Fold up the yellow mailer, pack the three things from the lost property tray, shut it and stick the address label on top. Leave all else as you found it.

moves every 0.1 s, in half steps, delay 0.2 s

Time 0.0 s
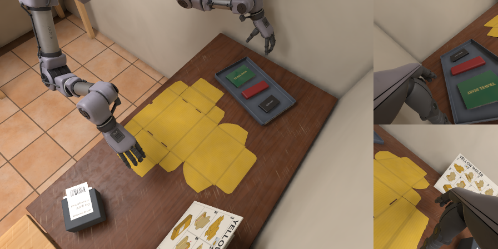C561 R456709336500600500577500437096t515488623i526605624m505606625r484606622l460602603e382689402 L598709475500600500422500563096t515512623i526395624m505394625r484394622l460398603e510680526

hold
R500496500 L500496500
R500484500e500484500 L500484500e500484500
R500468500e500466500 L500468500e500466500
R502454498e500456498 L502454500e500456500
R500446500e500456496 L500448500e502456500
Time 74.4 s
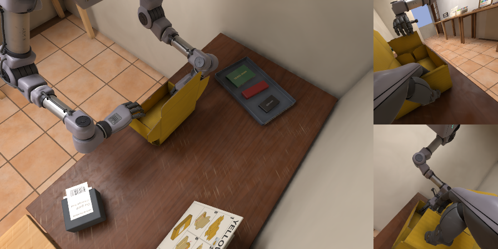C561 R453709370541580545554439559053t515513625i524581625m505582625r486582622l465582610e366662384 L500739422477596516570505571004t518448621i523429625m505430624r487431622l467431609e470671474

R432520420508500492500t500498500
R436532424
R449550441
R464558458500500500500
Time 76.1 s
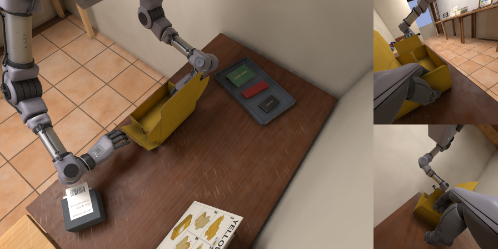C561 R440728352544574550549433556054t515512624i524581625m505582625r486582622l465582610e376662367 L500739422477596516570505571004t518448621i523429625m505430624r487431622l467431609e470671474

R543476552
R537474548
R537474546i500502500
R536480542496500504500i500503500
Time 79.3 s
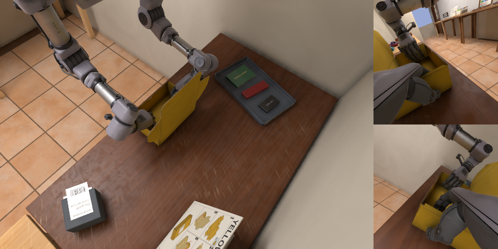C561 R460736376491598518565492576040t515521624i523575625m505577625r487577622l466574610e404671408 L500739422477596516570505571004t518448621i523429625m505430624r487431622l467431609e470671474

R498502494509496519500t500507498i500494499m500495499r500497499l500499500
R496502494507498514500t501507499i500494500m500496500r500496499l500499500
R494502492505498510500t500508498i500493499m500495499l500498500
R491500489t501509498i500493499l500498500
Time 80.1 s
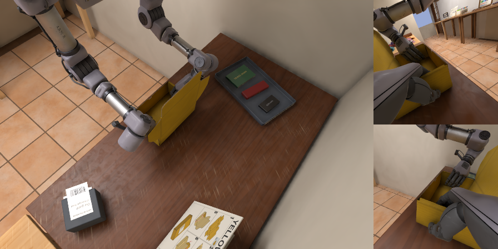C561 R459736374471591528562496578024t516532622i523570625m505572625r487573621l467571610e413671398 L500739422477596516570505571004t518448621i523429625m505430624r487431622l467431609e470671474

Rt501511497i499487497m500491498r500496499l500497499
Rt501512496i499486496r500495499l500496499
Rt501513496i499486496m500491497l499497500
Rt501515495i499486496m500491497l499498500
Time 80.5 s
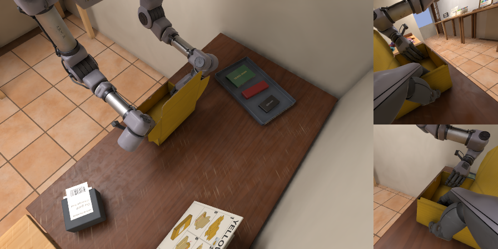C561 R459736374470591528562496578020t516533622i522568625m505570625r487571621l467569609e412671399 L500739422476596516570505571004t518448621i523429625m505429624r487431622l467431609e470671474

Rt501516495i499485496m500491497r500497500l499498500
Rt502517494i499485495m500491497r500497500l499497500
R494500496500502500500t502518494i499484495m500491497r500496500l498497500
Rt502519493i499483495m500490497r500496499l498497500
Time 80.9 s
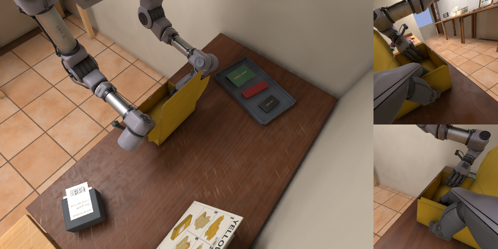C561 R458736374470591528562496578017t516534622i522566625m505568625r487569621l468567609e413671399 L500739422476596516570505571004t518448621i523429625m505429624r487431622l467431609e470671474

R496498496t502520492i499483494r500495499l498497500
R496498496t502522491i499482494m500490496l498497500
Rt503523491m500490496l498497500
Rt503524490i499482493m500490496r500496499l497497499
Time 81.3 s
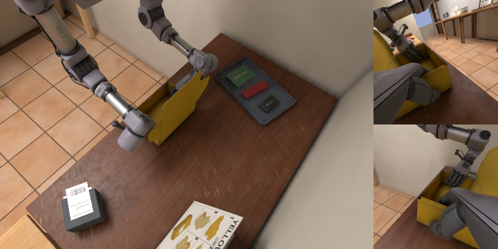C561 R458736374470591528562497578015t515535623i522564625m505566625r487567621l468565609e412671399 L500739422476596516570505571004t518448621i523429625m505429624r487431622l467431609e470671474

Rt503525489i499481493m500489496l497497499
Rt503526489i499480493r500496499l497497499
Rt503527488m500489496l496499500
Rt504528487i498480492m500489495r500496499l496499500
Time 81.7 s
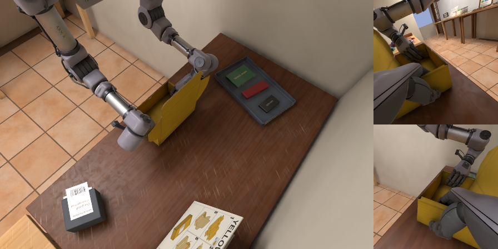C561 R458736374470591527562497579013t516536623i522564625m505565625r488565621l468564609e413671399 L500739422476596516570505571004t518448621i523429625m505429624r487431622l467431609e470671474

Rt504529486i498479491m500489495l496499500
hold
R496498498498502494500t504530485i498478491m500488495r500496499
R494498498495504486500t504531484
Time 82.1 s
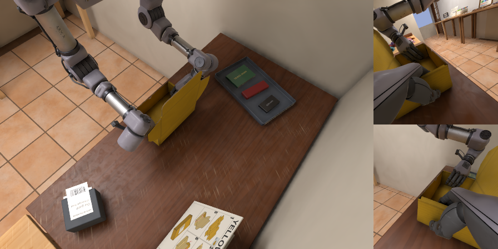C561 R458736374470591527562497579012t515537623i522563625m505564625r488564621l468564609e413671399 L500739422476596516570505571004t518448621i523429625m505429624r487431622l467431609e470671474

R492498498491504477500t504531484i498477490m500488494r500496499
R492498500488504471500m500488494r500496499
R494498502486504471500t504527486i498477490
R494498502487502475500
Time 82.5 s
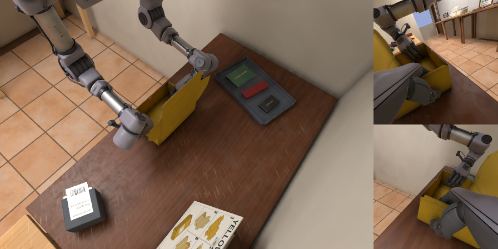C561 R457736373479595523562495578007t516540621i522562625m505562625r488563621l469563608e408672401 L500739422476596516570505571004t518448621i523429625m505430624r487431622l467431609e470671475

R496498502491500481500
R496498500t504528486i498476489m500487494r500496499
hold
hold
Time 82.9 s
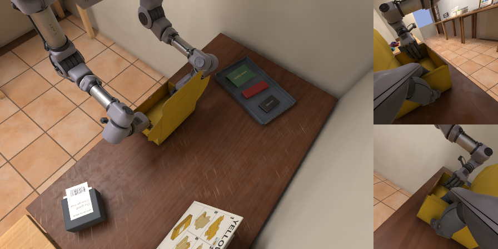C561 R457735373496599515562491578005t515541621i522561625m505561624r488562621l469563608e399671405 L500739422476596516570505571004t518448621i523429625m505429624r487431622l467431609e470671475

hold
R500502500t504524489i498480492m500489495l500500501
R502508498504500508500t503519492i499483493m500490495
R502516498509500517500t503515494i499485494m500491496r500498500
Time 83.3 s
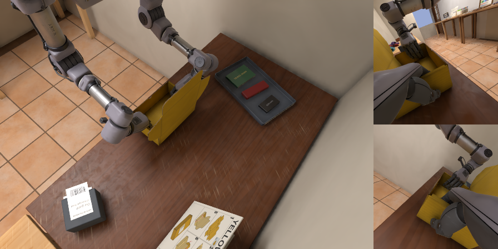C561 R457735373497599514562490578004t515542621i522560625m505561624r488561621l469563608e398671405 L500739422476596516570505571004t518448621i523429625m505429624r487431622l467431609e470671475

R502520498513500523500t503513495m500492496l500499500
R502522498513498525500t502511496i499486495m500493497r499499500l500498500
R502526500513498523500t501509497i499487495m500494498r499499500
R500526502511500523500t501513495i499491497m500497500r500499500
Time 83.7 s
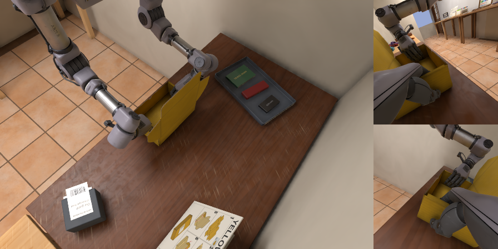C561 R457738373484596522563493578004t516541622i522559624m505559623r488560621l469563609e404672402 L500739422477596516570505571004t518448621i523429625m505430624r487431622l467431609e470671474

R496530502507502516500t500513495l500499500
R494530502509502515500r500499500l500499500
Rt500512495l500499500
Ri499492497l500499500
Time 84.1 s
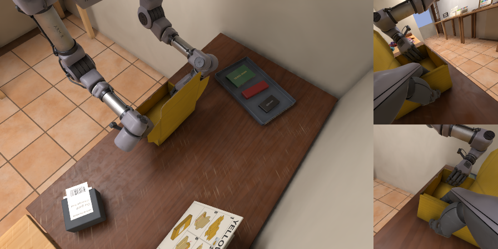C561 R458739373476594524561496579004t517539622i521558624m505559624r488559621l469561609e410671399 L500739422477596516570505571004t518448621i523429625m505430624r487431622l467431609e470671474

Rl500499500
Rt499512496i499493498l500499500
Rm500498499l500499500
hold
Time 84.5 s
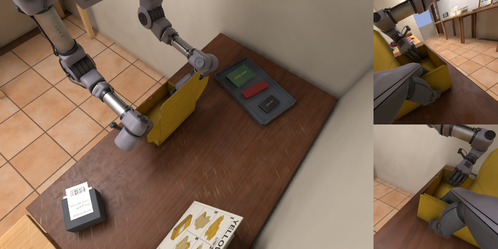C561 R458739373476594524561496579005t518539622i521558624m505559624r488559621l469560609e410671399 L500739422477596516570505571004t518448621i523429625m505430624r487431622l467431609e470671474

R494524502509504513500t500508497i500495498m500499499 L498512508504500502500t500490496i500506499m500502500
R492518502506502506500t500502499i500499499m500499500 L498510508502500500500t500497499i500502500m500501500r500501500
R492510504502502502500t500499500i500501500m500500501r500501500l500501500 L498508506502500498500t500501500i500499500m500499500r500499500
R492504504504502504500m500501500 L496504506l500499500
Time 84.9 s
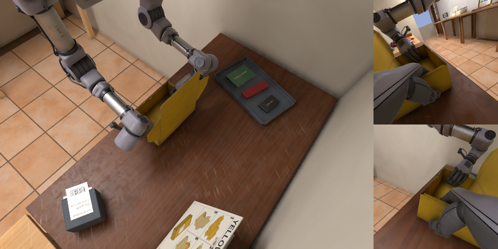C561 R458739373476594523561496579005t518539622i522559625m505559624r488559621l469559609e410672399 L500739422477596516571505571004t518448621i523428625m505429624r487431622l467431609e470671474

R494498502t500499500i500501500r500502500l500502500 L496496508t500501500i500499500m500499500r500499500l500498500
R494492502t500499500m500501500r500502500l500502500 L498488506t500501500m500499500r500499500
R496484500504502502500t500497500i500503500m500503500r500504500l499504500 L498482504500498502500t500503500i500497500m500497500r500496500l499496500
R498474498504506494500t499491501i501508500m500508500r499508500l498508500 L496476502498490504500t499513501i501492500m500493500r499493500l498493500
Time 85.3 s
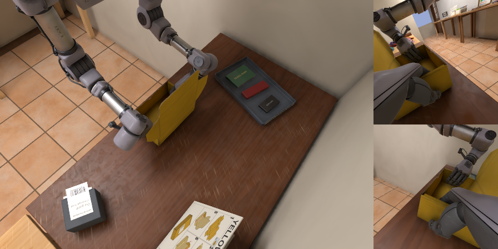C561 R457738373476594523561496579009t517537623i522561625m505560624r488560621l469561609e409672400 L500738423478596517571504571008t518450622i523426625m505428625r487430622l467430609e469671475

R496468500505512488500t499486501i501513500m500513500r499511501l498512500 L490470503494482506500t498522502i501487500m500490500r499491500l498491500
R496466502503514484500t498486502m500511501r499510501l498510500 L486464503488478503500t497528502i501487500m500488500r499490500l498489500
R496460500499512480500l499507500 L488456503482478499500t498526502i501489501m500488501r499490500l498489500
R496458500495510478500r500503500 L492452500476480493500t499521501i501490501m500488501r499489500l498490500
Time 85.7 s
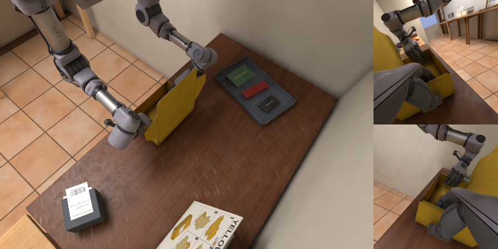C561 R457732373483595526565491575029t516527623i523571625m505570624r487570621l467571609e405672400 L498732423474596511564508577032t517465623i524416625m505419625r486422622l465422609e467671479

R496462502493510478500t499498500 L494452502475482489500t499517500i501490500m500488500r499489500l498491499
R496462502493514478500i500500501 L494452508477482487500t500514500i501492500m500488500r499489500l498492498
R496460500497516478500t500499500 L501460518481478489500t500513500i501490499m500488500r499489500l498492497
R496456496503512482500 L528480540492472494500t500512500m500491500r499490499l498492496
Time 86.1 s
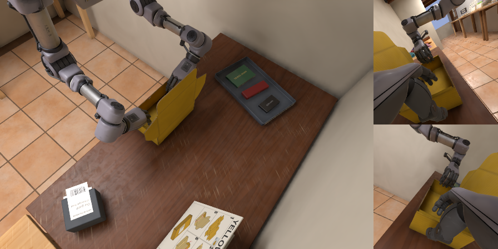C561 R457723373501597523569483570039t515520625i523575625m505574625r487574622l466575609e392671402 L497721423480598491552519583072t515491625i525403626m505404625r485408622l463408608e460668491

R498448492507510486500 L557496555502468496500t500511500r499491499l498493496
R499438482515506491500 L577504556506466498500t500511499
R494432472520504495500 L582506545506466498500
R492430465520504495500 L588506537506464498500
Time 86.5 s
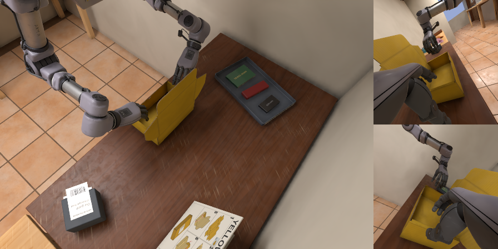C561 R457712372515596525573472563040t515519625i523575626m505574625r487574622l466575609e378668400 L505717431488598484534519592096t515507624i526396625m505394625r484396621l461402605e462662511

R494432466520502495500 L590508535508464496500
R494432466522502495500 L592510533508466496500
R492432461522502495500 L595508529508466496500
R492434460522504497500 L595508529508464496500
